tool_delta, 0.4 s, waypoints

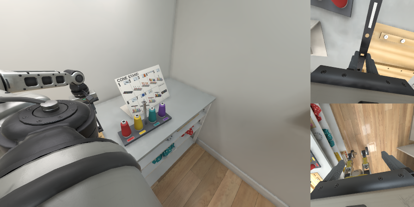R 352 162 15, 0 100 0, 65 0 -76, 110. L -354 396 424, 0 100 0, -78 0 -63, 21. Base. Head 49 38. Camera 553, 0 62 79, 100 0 0

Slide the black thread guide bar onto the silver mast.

L554428438500500449479 B500500500
